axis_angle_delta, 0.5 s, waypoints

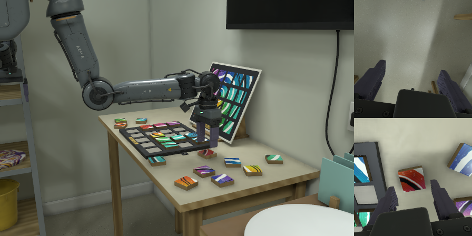R -64 -691 857, 0 0 -100, -99 -14 0, 62. L 457 -78 967, 0 0 -100, 0 -100 0, 94. Base. Camera -1032 -129 1246, 88 -40 -26, -42 -91 -1

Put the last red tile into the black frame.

right position: 0.2 0.0 -3.0; rotation: -0.02 0.09 1.00 0.8
left position: 0.0 0.0 0.0
base: 0.0 0.0 0.0
